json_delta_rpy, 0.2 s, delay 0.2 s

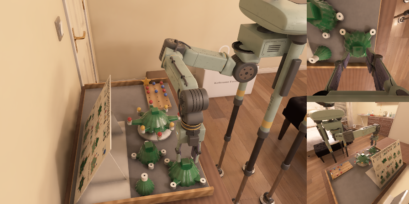R 589 373 113, 0 0 -100, -100 1 0, 45. Base. Camera 798 901 756, -13 -80 -59, -99 16 0

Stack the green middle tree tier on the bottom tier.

{"arm": {"position": {"x": 0.7, "y": -0.2, "z": -13.2}}}
